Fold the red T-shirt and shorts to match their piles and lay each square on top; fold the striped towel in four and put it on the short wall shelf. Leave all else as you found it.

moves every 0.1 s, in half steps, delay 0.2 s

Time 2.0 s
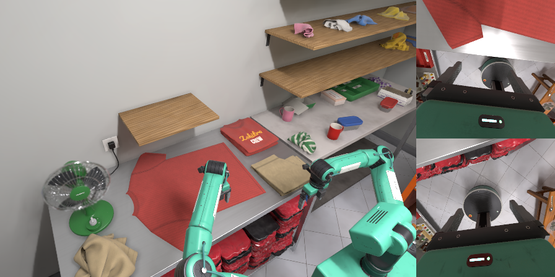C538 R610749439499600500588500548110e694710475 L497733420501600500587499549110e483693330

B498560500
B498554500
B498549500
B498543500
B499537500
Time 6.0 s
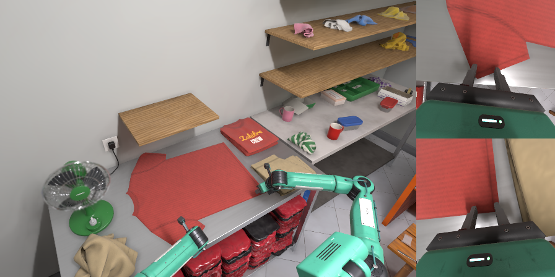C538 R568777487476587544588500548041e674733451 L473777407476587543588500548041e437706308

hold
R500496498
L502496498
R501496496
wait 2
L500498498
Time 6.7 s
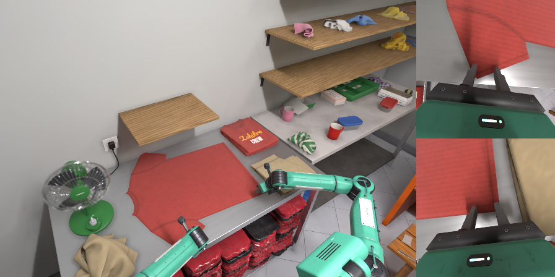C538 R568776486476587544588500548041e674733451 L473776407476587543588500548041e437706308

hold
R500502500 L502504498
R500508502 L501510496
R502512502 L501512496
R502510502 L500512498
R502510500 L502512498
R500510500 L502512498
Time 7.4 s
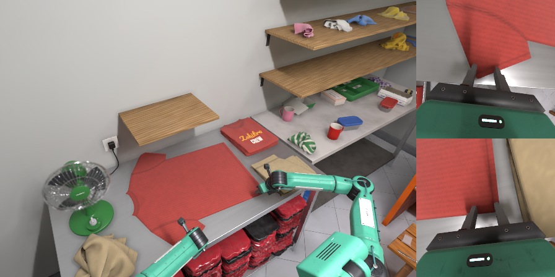C538 R568778487476587544588500548041e674734451 L473778407476587543588500548041e436707308

R500506500
hold
L502498498
hold
R502500498 L500500498
R502502498 L500502498
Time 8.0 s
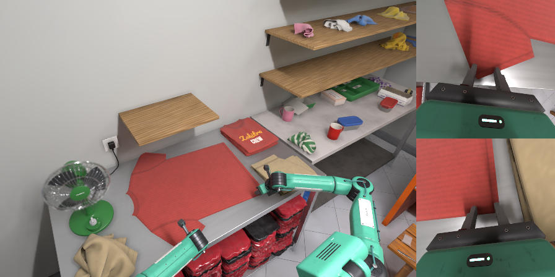C538 R568780487476587544588500548041e674735451 L473781407476587543588500548041e436708309

R502506498 L500506498
hold
hold
hold
R500504498498500500497 L502502500500500500497
R498504498498500500492 L502504500500500500491
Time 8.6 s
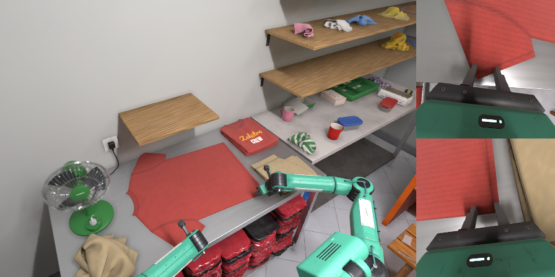C538 R568780487476586544588500548041e674735451 L472781406476587543588500548041e436708309

R495504497
R495504497500500500494 L500504498500500500495
R495504497
R497504496500500500495 L500504498500500500495
R495504497
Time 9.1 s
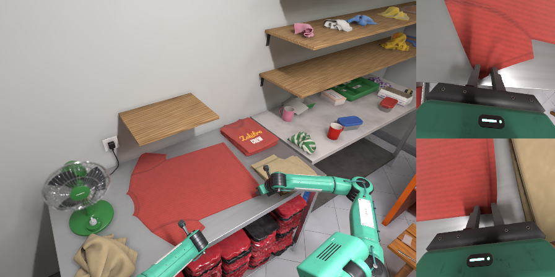C538 R567780487476586544588500548027e673735451 L473781406476586544588500548027e436708309

R495504497498500500494 L502504498500500500494
R495504497
R495504497500500500495 L502504500500500498495
R495504495
R495504495500500498496 L500504498498500500497
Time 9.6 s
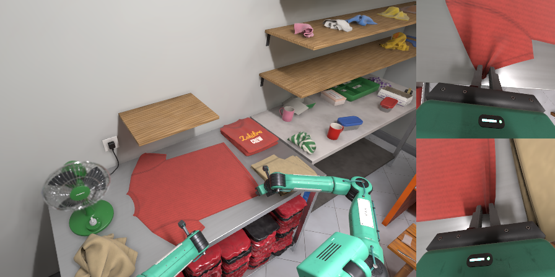C538 R566780486475586544588500548017e672735451 L473781406475586544588500548016e436708309

Re492492501
R495504497498500500495 L500504500500500500495e500498502
R495504495
R495504497
hold
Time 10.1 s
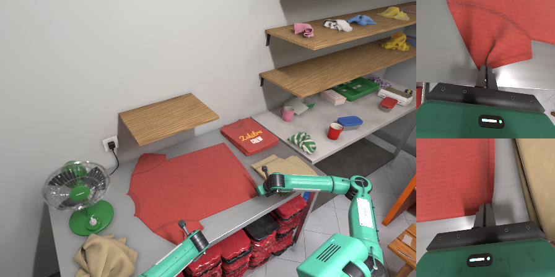C538 R565780485476586544588500548003e671733452 L473781406475586544588500548003e436708309

hold
R501496496 L501496496
R501488494 L503486493
R503480493 L505480493
R505476493 L505476491
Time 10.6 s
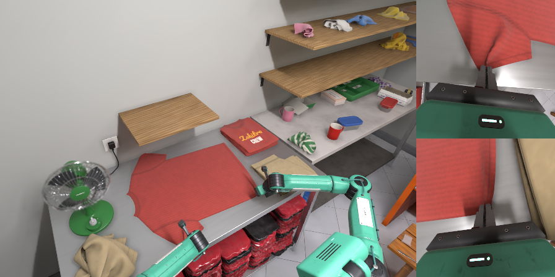C538 R565780485476587544588500548003e671733452 L473781406475586544588500548003e436708308

R505478493 L505478491
R503480493 L503480493
R501486496 L501486496
L502494498
R502498498
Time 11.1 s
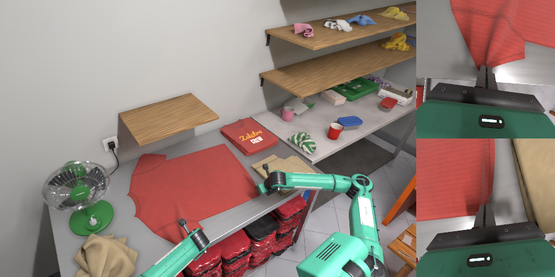C538 R566775484476587544588500548003e672731451 L473776405475586544588500548003e437706306

hold
hold
hold
R506498487500498498500 L508498485495500497500
R512498476497498496500 L514498471491500495500
R516498471495500497500 L519498467489500494500
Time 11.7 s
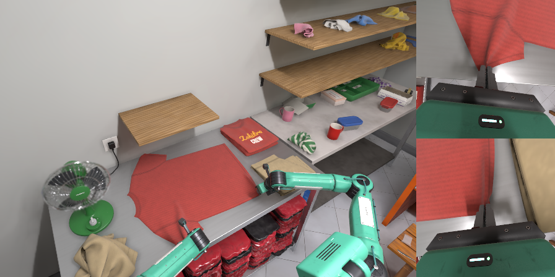C538 R566775483476587544588500548003e672731451 L474776404476587544588500548003e437706306

R516498471493500497500 L519498467489500494500
R514500471493500497500 L517498467489500494500e503492493
R514500473495500497500 L517498467489500496500
R516498471495500497500 L519498467491500495500
R516498471493500497500 L519498467491500493500
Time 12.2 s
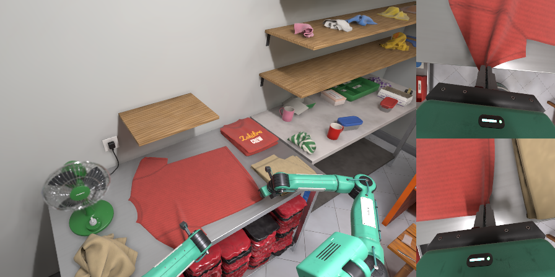C538 R570775476478589539587500549003e675730450 L479775395481592534588500548003e437705303

R514498471 L517498467489500494500
R514498471495500497500 L517498469489500494500
R516498473495500497500 L519498469489500494500
R516498471493500497500 L517498467489500496500
R514498471493500497500 L517498467489500496500e501494494
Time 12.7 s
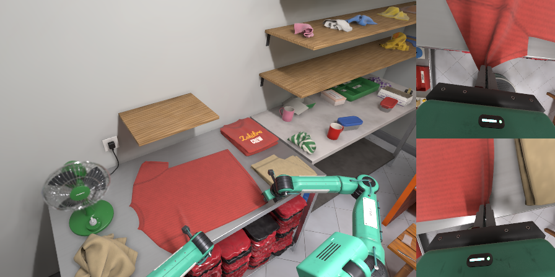C538 R574775468481592535587500549003e677730449 L483775387486596525588500548003e437705300

R514498471495500497500 L519498467489500494500e503492495
R516498471495500497500 L519498467489500494500
R516498471495500497500 L517498467489500496500
R514498471495500497500 L517498467491498495500
R514500473493500497500 L519498467491498493500
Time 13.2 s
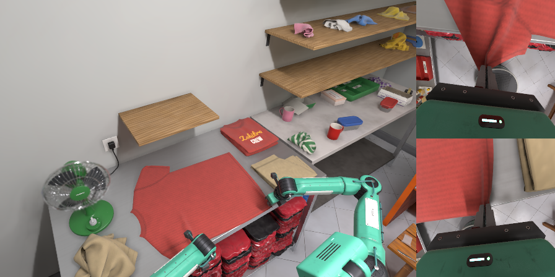C538 R577775461483594530587500548003e679730448 L488775378491598516588500548003e437704298

R516500473493500497500 L519498467489500494500
R516498471495500497500 L517498467489500494500
R514498471495500497500 L517496467489500494500
R514498471495500497500 L519496467489500494500e501494496
R516498471495500497500 L519498467489500496500
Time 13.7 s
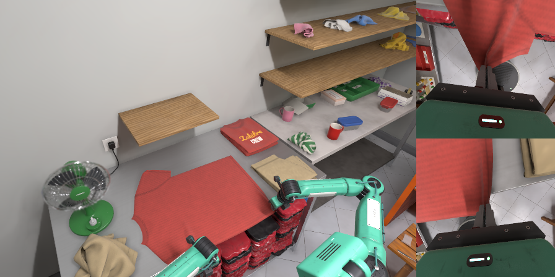C538 R581775454485595526588500548003e681730447 L492775371496600507587500549003e437705296

R514498473495500497500 L517498469491500495500
R509500482 L511498480493500497500
L503498493498500498500
hold
hold
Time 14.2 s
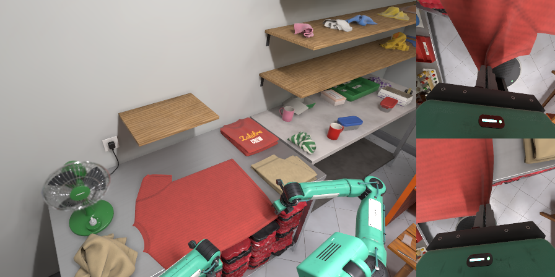C538 R584775449488596523588500548003e682730447 L496775364500600500588501548003e437704295

hold
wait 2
R500490500496500499500 L500478500498500498500
R500482500493500497500 L500456502
R498478502493500497500 L497448507496500499500
R498480502493500497500 L495450509496500499500e511478502
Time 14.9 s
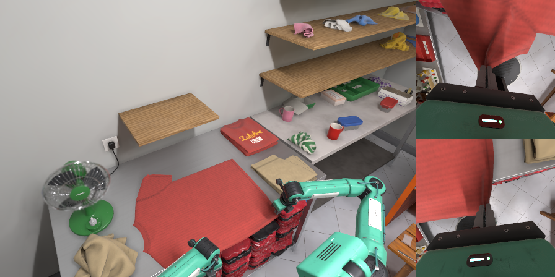C538 R583774449488597521588500548003e682729447 L496772364501600499588500548003e437704295

R497480505493500495500 L494452511495500497500e511478504
R497480505493500495500 L492452513495500497500
R497482505493500497500 L490454516496500499500
R497484507493500497500 L489458520496500499500
R495484509495500497500 L488460524496500499500
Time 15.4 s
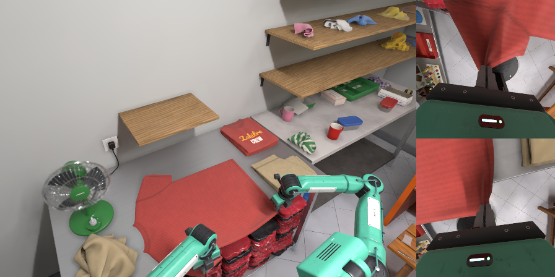C538 R582769450492599514588500548003e679727448 L493757368503600495588500548003e439699295

R493484509495500497500 L484462527496500499500
R492486511493500495500 L482464527496500499500e509482521
R494486513493500495500 L484466529495500497500e510482523
R492488513495500497500 L483466531e508486525
R492488511495500497500 L481468533498500498500e509488529
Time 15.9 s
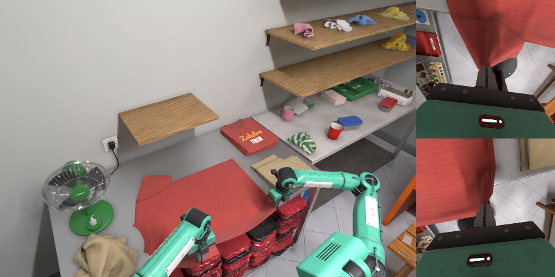C538 R581765453495600508588500548003e676726449 L490748375505599491588500548003e441695299

R492488511493500497500 L479472534496500499500e509488531
R492490513493500497500 L481476535e509490533
R492490515495500497500 L480478538498500498500e509492533
R492492515495500497500 L480480538498500498500
R490492514495500497500 L478482538496500499500
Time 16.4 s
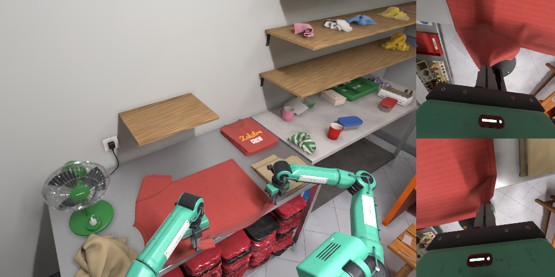C538 R578763458499600502588500548003e670724451 L483740386507599487588500548003e444691308

R490494514493500497500e479492506 L478486538496500499500
R490496516493500497500 L476490540
R490496516495500497500 L476490540498500498500
R490498516495498497500 L478490540498500498500
R490496516495500497500 L476492540498500498500e515496540
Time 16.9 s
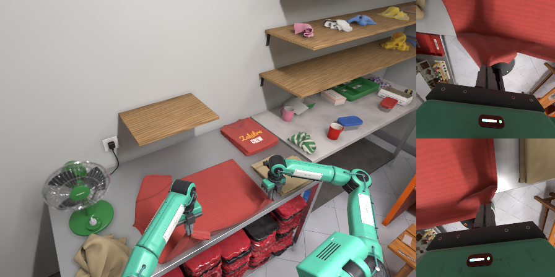C538 R576761462501600497588500548003e666723452 L478737396509598484588500548003e445690315

R490496516495500497500 L476494540498500498500
R490496514495500497500 L480496538498500498500
R495498509 L487498522498500500500
hold
R502498498
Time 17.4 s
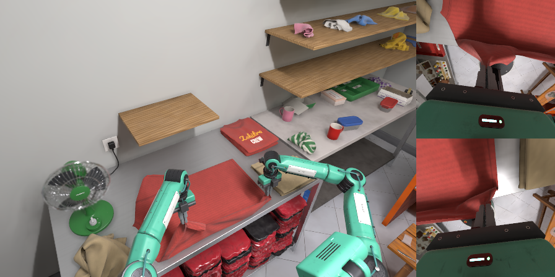C538 R573761467504600492588500548003e660723453 L471736407511597480588500548003e449691326

hold
hold
hold
R503498495 L501498496 B502500500
R505498491 L505498491 B503500500
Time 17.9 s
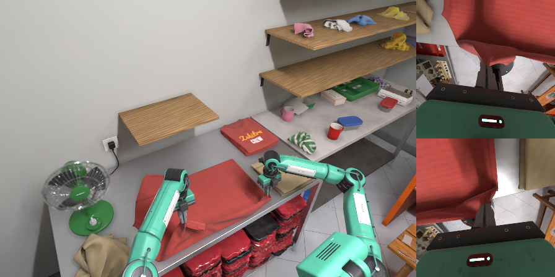C538 R573761467504600493588500548003e660723453 L471736407510598481588500548003e449691326

R504498489 L507498491 B504500500
R506498487 L506498489 B506500500
R508498487 L508498485 B508500500
R510498484 L509500482 B509500500
R511498482 L511498480 B510500500
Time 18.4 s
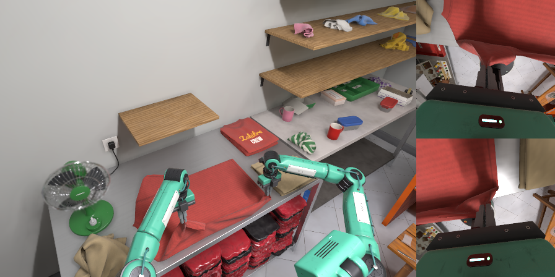C538 R573761466504600493588500548003e661723454 L471736407510598481588500548003e447691327

R513498478 L513496478 B511500500
R512498476 L512498476 B512500500
R512498476 L512498476e497496484 B513500500
R514498473 L512498474e499494484 B514500501
R516498471 L516498471 B514500501
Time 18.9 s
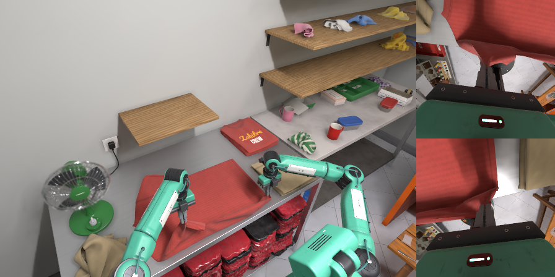C538 R573761466504600493588500548003e661723460 L471736407510598481588500548003e443690328

R516498471 L518498471 B515500500
R518498471e515498495 L518498471 B516500500
R518498471e515492493 L516498471 B516500500
R517498469 L515498469 B517499500
R517498467 L517498467 B517499500
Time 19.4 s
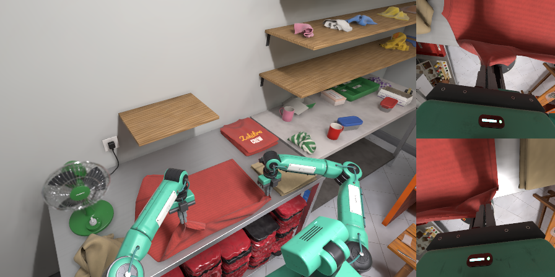C538 R573761466504600493588500548003e662723465 L471736406510598481588500548003e437690329

R517498469 L517498469 B517500500
R517498469 L517498469 B517500500
R517496467 L517498467e499496482 B517500500
R517498469 L517500469 B516500501
R518498471 L515498469 B516500500
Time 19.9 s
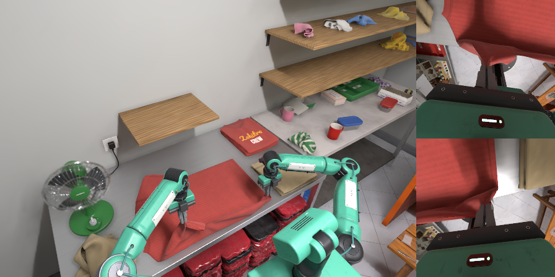C538 R573761466504600493588500548003e662723472 L471736406510598481588500548003e432690331

R516498471 L516498471 B515500500
R514498473 L514498473 B515500500
R514498473 L514498473 B514500500
R512498476 L514498475 B513500500
R513500478 L513498478e500496488 B512500500
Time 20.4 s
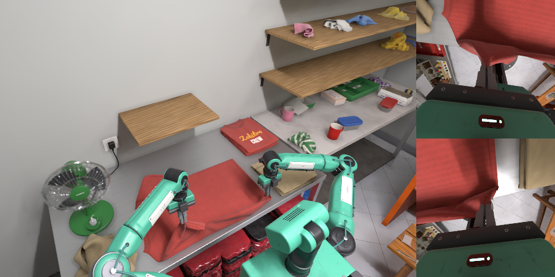C538 R573761466504600493588500548003e662723478 L471736406510598481588500548003e427691333

R513498478 L511498478 B511500501
R511498480 L511498480 B510500501
R508498485 L509498482 B509500500
R508498487 L508498487 B507500500
R508500489 L506498489 B506500500
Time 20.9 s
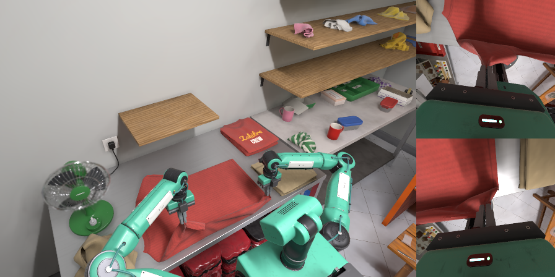C538 R573761466504600493587500549003e661723481 L471736406510598481587500548003e425691334

R506498489 L506498489 B504500500
R503498493 L505498491 B503500500
R501498496
hold
hold
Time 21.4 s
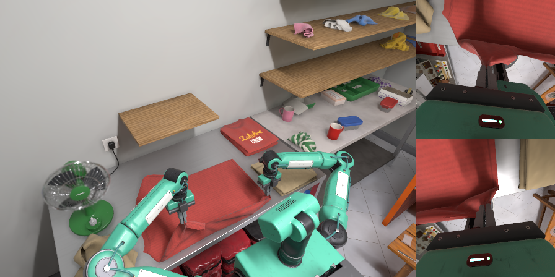C538 R573761466504600492587500548003e661723483 L471736406510598481588500548003e423691335

hold
hold
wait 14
R497500505498500498500 L492500513
R494500511 L482502529498500498500
R490502516496500499500 L478506538
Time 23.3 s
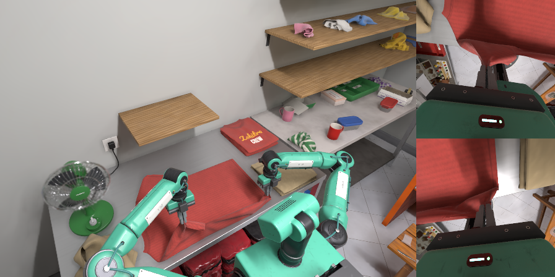C538 R573761466504600492587500549003e660723484 L471736406510598481588500548003e423691336

R490504516495500497500 L480506538498500498500
R492504513495500497500 L481506535e505496532
R492502513496500499500 L479508536498500498500e505496532
R492502513496500499500 L479508536e505500534
R490504516495500497500 L479510536498500498500
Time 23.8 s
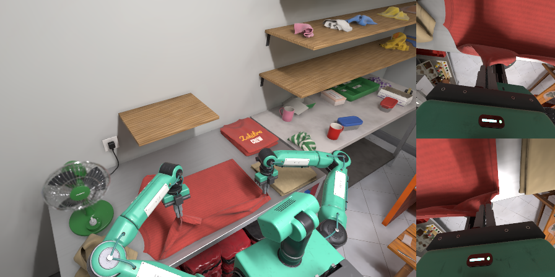C538 R570762470507599488587500548003e657724485 L465738416512597478587500549003e423691344

R490504516495500497500 L481512535
R492504513495500497500 L481514533498500498500
R492504511495500497500 L481516533
R492506511 L481516533498500498500
R494508511496500499500 L481518531498500498500e506504536
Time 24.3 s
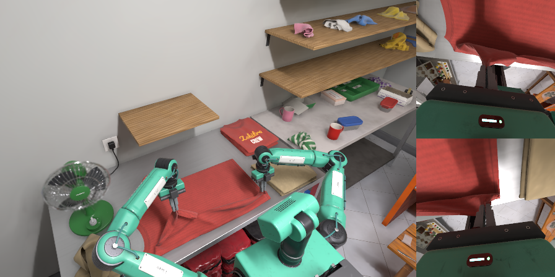C538 R567763475509598483588500548003e653725487 L460741426514596476587500548003e424693353

R494508511495500497500 L483522531496500501500
R494508511495500497500 L482524529498500500500
R492508511495500497500 L482526529498500498500
R492508511495500497500 L484526527498500498500
R493508509495500497500 L484526527498500498500
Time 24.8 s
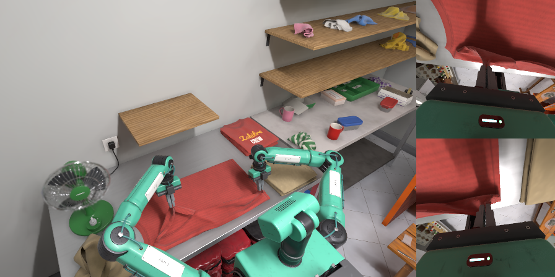C538 R565766478512597479588500548003e650727488 L454747435515595473587500548003e425696361

R495510509493500497500 L486528527498500498500
R495512509493500497500 L486530525498500498500e507512533
R495512509495500497500 L487532522498500498500
R495510507495500497500e487502504 L489534520496500499500
R495512507495500497500e487502504 L488536516496500499500
